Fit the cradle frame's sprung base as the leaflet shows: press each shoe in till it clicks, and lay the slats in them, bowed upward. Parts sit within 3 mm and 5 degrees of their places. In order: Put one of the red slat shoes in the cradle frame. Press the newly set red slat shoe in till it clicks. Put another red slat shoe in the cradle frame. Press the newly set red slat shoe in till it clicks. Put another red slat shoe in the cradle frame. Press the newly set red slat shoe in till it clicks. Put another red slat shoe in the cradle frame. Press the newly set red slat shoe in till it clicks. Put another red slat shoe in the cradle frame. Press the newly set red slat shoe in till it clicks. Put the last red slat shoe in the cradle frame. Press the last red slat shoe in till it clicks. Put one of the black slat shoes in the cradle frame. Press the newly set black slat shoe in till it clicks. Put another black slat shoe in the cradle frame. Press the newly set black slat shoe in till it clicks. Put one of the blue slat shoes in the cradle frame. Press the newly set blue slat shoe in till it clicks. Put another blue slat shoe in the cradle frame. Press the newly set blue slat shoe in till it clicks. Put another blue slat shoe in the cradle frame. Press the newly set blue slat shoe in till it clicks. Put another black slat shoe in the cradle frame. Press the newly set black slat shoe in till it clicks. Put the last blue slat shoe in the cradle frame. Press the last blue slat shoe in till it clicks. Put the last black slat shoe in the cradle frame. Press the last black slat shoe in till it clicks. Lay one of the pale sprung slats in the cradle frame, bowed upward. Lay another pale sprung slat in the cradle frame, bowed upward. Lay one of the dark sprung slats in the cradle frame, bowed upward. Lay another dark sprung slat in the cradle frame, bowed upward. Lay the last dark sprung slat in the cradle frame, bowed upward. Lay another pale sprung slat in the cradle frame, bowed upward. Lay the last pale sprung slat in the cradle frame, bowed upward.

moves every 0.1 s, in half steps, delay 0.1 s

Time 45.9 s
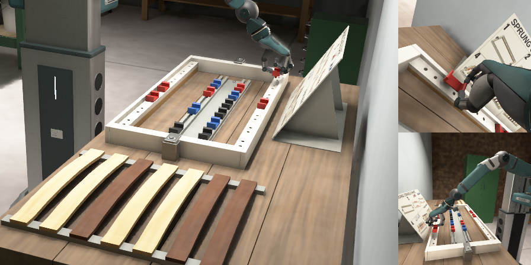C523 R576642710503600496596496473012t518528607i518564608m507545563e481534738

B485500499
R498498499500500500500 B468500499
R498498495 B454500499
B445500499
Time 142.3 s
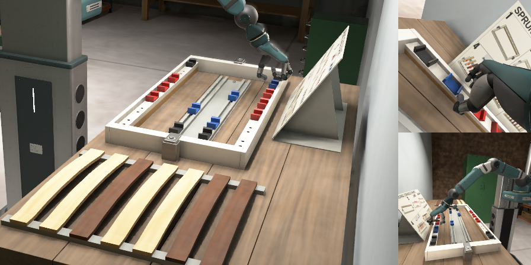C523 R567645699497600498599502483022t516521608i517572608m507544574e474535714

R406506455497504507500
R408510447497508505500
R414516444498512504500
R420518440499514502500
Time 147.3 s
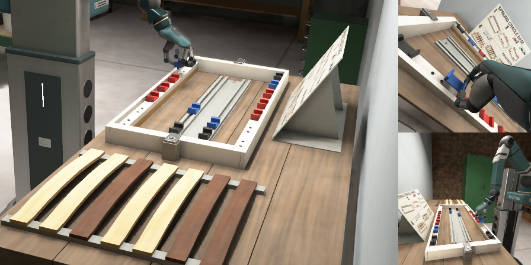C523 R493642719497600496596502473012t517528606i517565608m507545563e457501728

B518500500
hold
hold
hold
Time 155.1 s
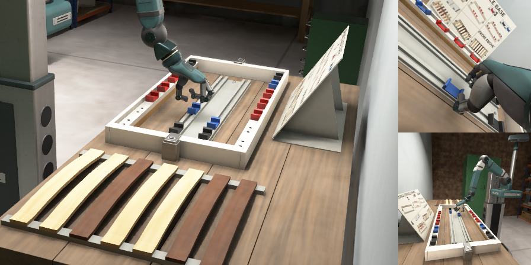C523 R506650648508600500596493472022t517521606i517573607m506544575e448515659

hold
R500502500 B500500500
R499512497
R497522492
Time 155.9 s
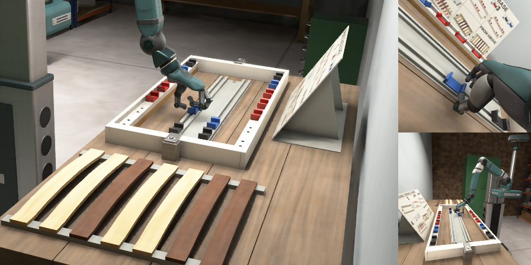C523 R506656646508600499596492472019t517523606i517569607m506544575e451520657

Rt501503500i501495500
Rt501503500
Ri501495500
Rt500503500i500495500
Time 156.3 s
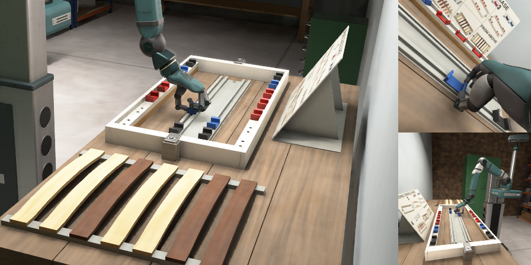C523 R506656646507600499596493471013t517526607i518565608m506544575e451521657

Rt500500499i500499499m500500499
Rt500503498i500497498m501500497
R500498500t500506498i501495497
R500486500t500506498m500500497
R500468500t500507498i501492498m500500497
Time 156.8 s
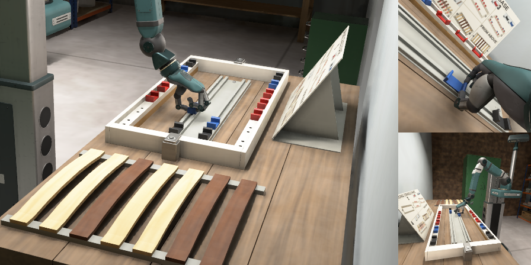C523 R506656646507600499596493471012t517527606i518564607m507544572e451520657

R510448498m500500497
R525438494i501492497m500500497
R556452489m500500497
R585474485501498503500
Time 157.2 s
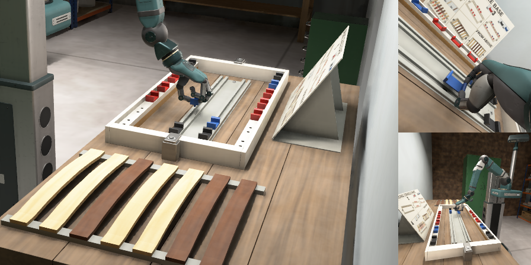C523 R509646645508600499596493471012t517527607i518564608m506544568e446513659

R602490482m500500497
R604494481501500503500
R602494480502500501500m500500497
R602494482
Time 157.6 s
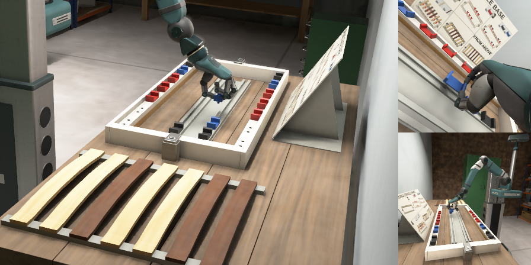C523 R529643641505600500596495472012t517527607i518564608m506544565e451520658

R599496483500498500500
R592496484m500501499
R570496487500500500500
R548496492
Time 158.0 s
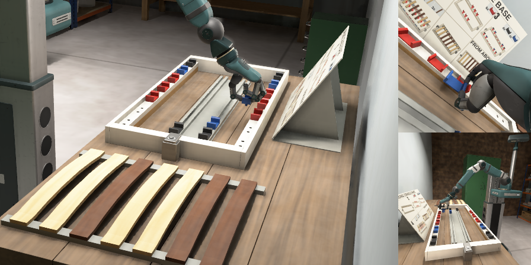C523 R549642638504600501596496473012t517527607i518564608m506544563e456532658

R524498496
hold
hold
hold
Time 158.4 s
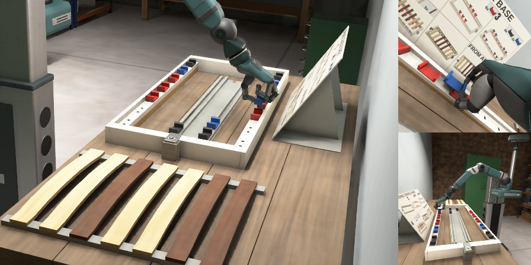C523 R553642637504600501596496473012t517527607i518564608m506545563e457534658

B496500500
B484500500
B468500500
B454500501
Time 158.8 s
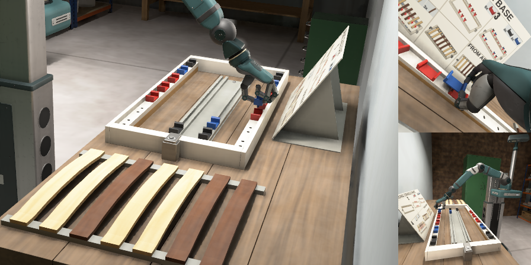C523 R552642634504600501596496473012t517527607i518564608m506545563e455534652

B445500501
B444500501
R499500502500500500500 B449500501
R501500503 B460500500
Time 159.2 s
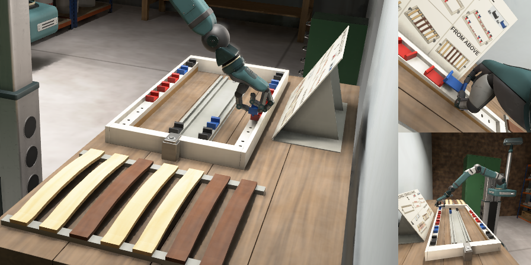C523 R546642613505600501596496473012t517527607i518564608m506545563e449534631

B475500500
R501500503
hold
hold
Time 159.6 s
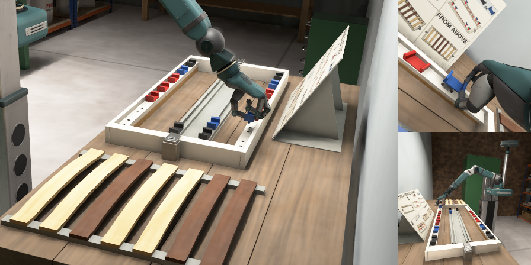C523 R544642605505600501596496473012t517527607i518564608m506545563e447534625

hold
hold
hold
hold
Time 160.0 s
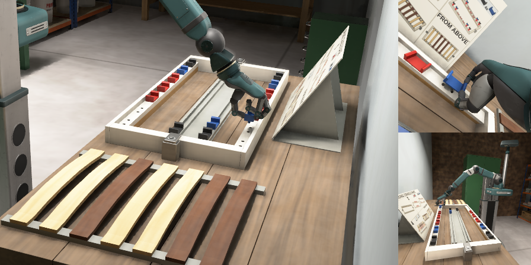C523 R544642605505600501596496473012t517527607i518564608m506545563e447534625

hold
R501514498502502501500
R501528498503504499500
R500532500
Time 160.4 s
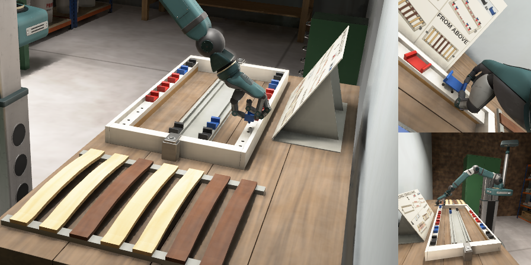C523 R544644605504600502596496472012t517527607i518564608m506545563e448536625

R500524500
R500518500
R500516500
hold
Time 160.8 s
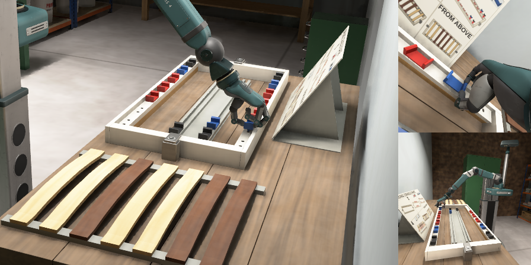C523 R544649604505600502596496471012t517527607i518564608m506545563e449539624

hold
hold
hold
hold
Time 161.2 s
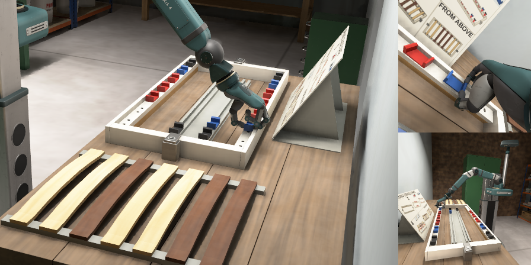C523 R544650604505600502596496471012t517528607i518564608m506545563e449540624

Rt500504498i500496499
Rt500499500i500500501
Rt500498500i500502500
Rt500495501i500504500
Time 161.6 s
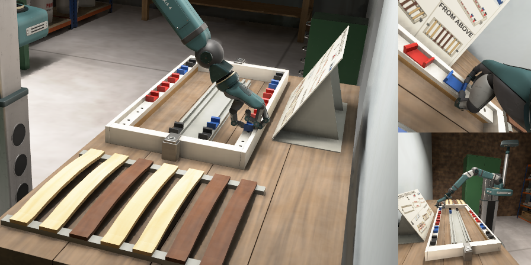C523 R544650605505600502596496471013t517527607i518564608m506545563e449539624

Rt499493501i499508500m500499503
Rt499494499i498509500m500500506
Rt500498498i499508500m500500506
Rt500501498i499506500m500500506
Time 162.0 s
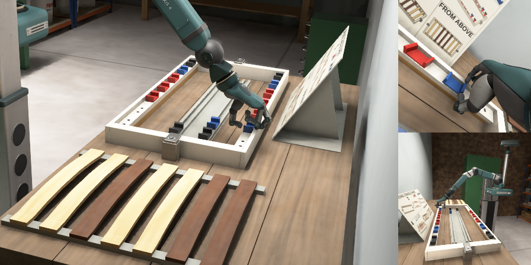C523 R544650605505600502596496471023t516520607i517572607m506544567e449540624

R502494501m500500505
R507478503499498502500t500501500m500499504
R521476512498494504500i500498500m500500503
R540488523497488507500i500497500
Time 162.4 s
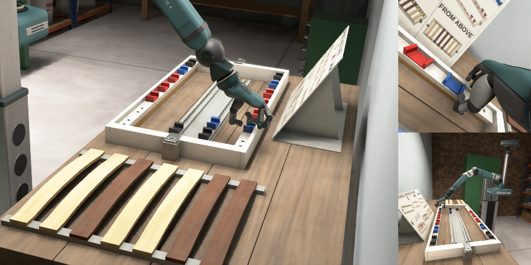C523 R545647605504600502596496472024t516521606i516576607m506544573e449539625

R542510524497488507500i500496500m500500501
R526530515
R507538503499498502500
R500534500
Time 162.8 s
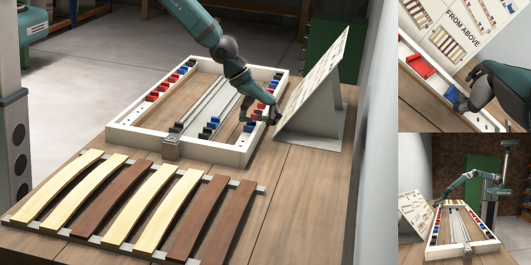C523 R551650609500600500598500478022t517521606i517572607m506544574e451548627

R500528500
R499532502t500501501
R497536501
hold
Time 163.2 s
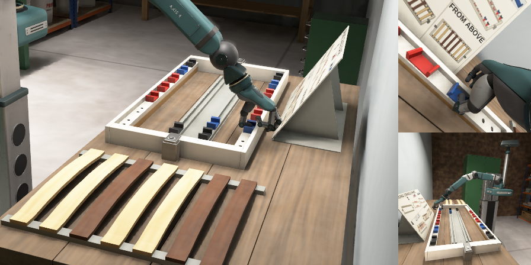C523 R551653609500600500598500478022t516521605i517572607m506544574e452551627

R502534501
hold
Rt501500503
hold
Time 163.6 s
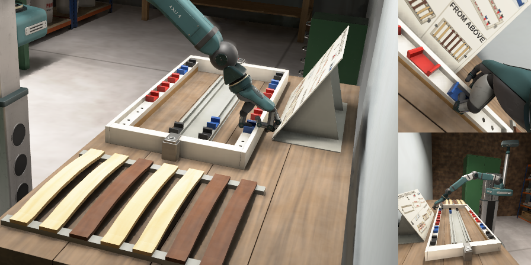C523 R551653608499600500598501479021t517522605i517572607m506544574e452551627

R502534501499500497500
Rt501500504
hold
R502526501t500499504i500501500
R501510503
R493486501t500499504
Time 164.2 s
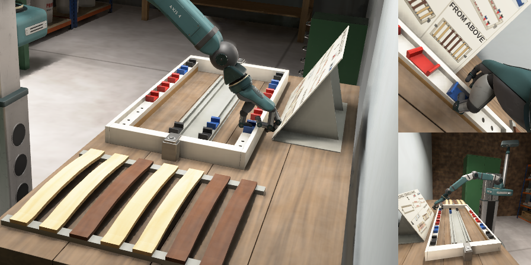C523 R551652608499600500598501479022t517522606i517572607m506544574e452550626

R479458499498500495500
R452448495496500494500
R420468491494500493500t500500498
R400496486494502493500
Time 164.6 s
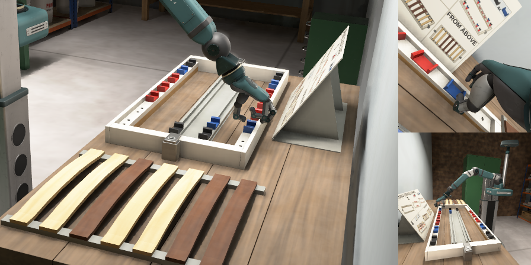C523 R542645607503600498598497479023t517521609i517573607m506544574e448534626

R394508481496504494500
R398512476497506496500
R405518471498508499500
R422520469500508500500
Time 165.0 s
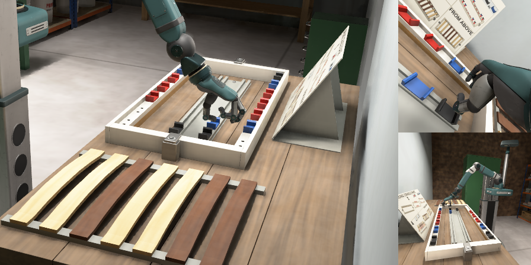C523 R522647603507600495596492475022t517521607i517573607m506544574e442524623

R443518475499508502500
R466510484
hold
hold
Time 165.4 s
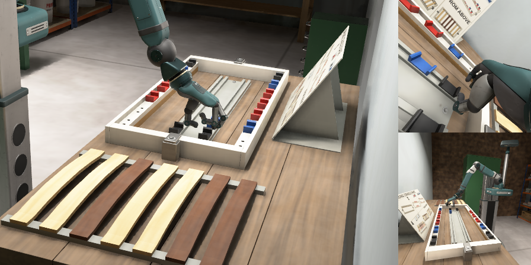C523 R513650599506600495596493472022t517521607i517573607m506544574e441522620

hold
hold
R498514499
R498526499
R500532500
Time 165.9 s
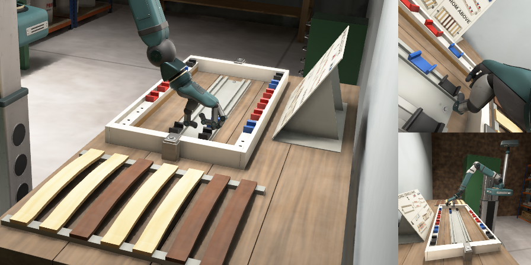C523 R513651599506600495596493472022t517521607i517573607m506544574e442524620

R500528500t500505499i500495500
R500520500
Rt500505500
R500504500i500495500
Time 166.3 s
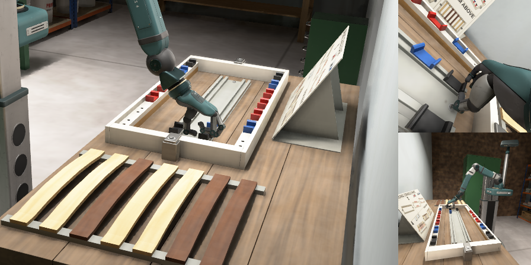C523 R513656599506600495596493472016t517525606i517569607m506544574e443527619

hold
Rt500501500i500495500
Rt500498500i500499500
Rt500501499i500498499m500500499
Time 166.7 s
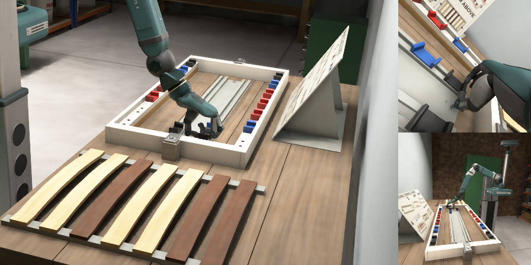C523 R513657599506600495596493472013t517526607i517565608m506544574e443528619

Rt501504498i501496498m500500497
R500496500t501507497i501494497
R500482500t500505498m500500497
R501464498t500507498i501493498m500500497
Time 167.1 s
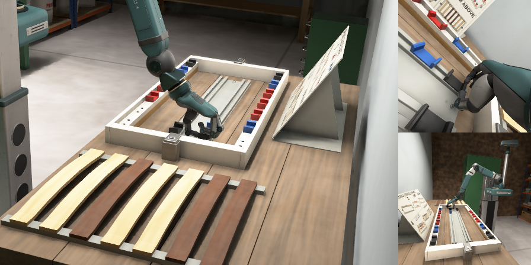C523 R513656599506600495596493472012t518527606i518564607m506544572e443526619

R511446492m500500497
R525436481m500500497
R550450460498500504500m500500497
R572474441497500505500
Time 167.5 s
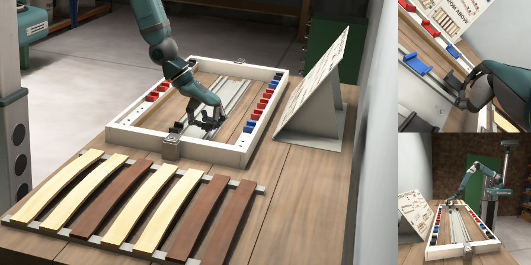C523 R517645596506600494596493471011t517528607i518564608m506544568e440521619

R582490435496498505500m500500497
R578492437496498505500
R561494451
R540496466497500501500m500501498
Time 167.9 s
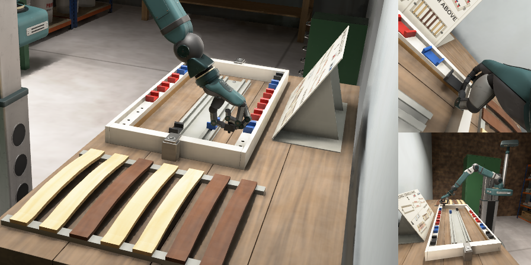C523 R533642583501600492596496472011t517528607i518564608m506544565e443531615

R521498483
hold
hold
hold
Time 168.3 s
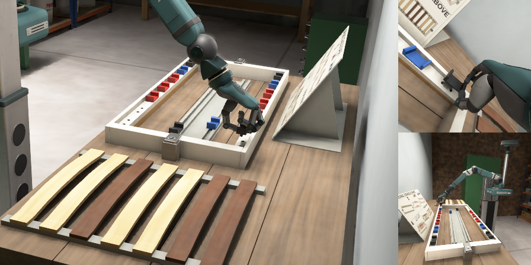C523 R537642580501600491596496473012t517528607i518564608m506545563e444534615

R500500500
hold
R500502500
R500512500
R500520500
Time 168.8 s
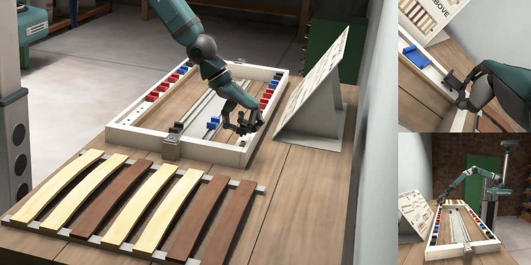C523 R537643580501600491596496473012t517528607i518564608m506545563e444535614

R500524500
R501520498501502498500
R500516500
R500514500
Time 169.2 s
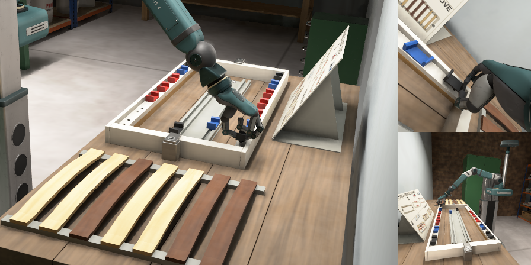C523 R537647580502600492596496472012t517528607i518564608m506545563e445538614

R502514501
R500512500
hold
hold
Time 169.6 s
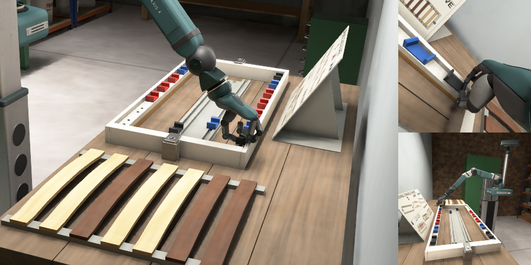C523 R537649580502600492596496472012t517528607i518564608m506545563e446539614

hold
Rt500505498i501494498
Rt500502499i500498499
Rt500499500i500501500
Rt500496501i500503500
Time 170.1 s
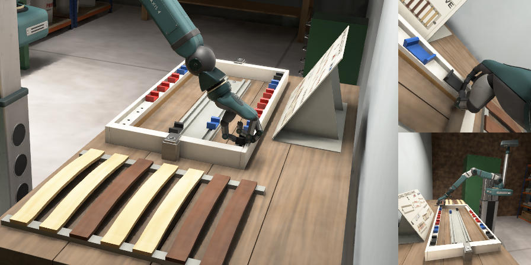C523 R537650580502600492596496472012t517528607i518565607m506545563e446539614

Rt499494500i499505500
Rt499493500i499508500m500499505
Rt500496499i499508501m500500506
Rt500499499i499507501m500500507
